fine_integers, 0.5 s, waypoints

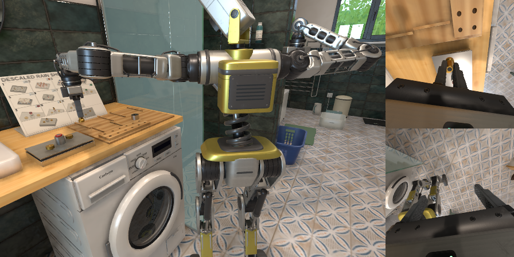R 241 -329 1130, 0 0 -100, 0 -100 0, 110. L 87 640 1013, 0 0 -100, -87 -49 0, 15. Base. Camera -744 217 1257, 93 -5 -37, -6 -100 -2
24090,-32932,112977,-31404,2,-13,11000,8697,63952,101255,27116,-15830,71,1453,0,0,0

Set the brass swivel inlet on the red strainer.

24093,-32934,112983,-31406,6,-16,11000,995,69454,101334,27131,-15841,0,4,0,1,1
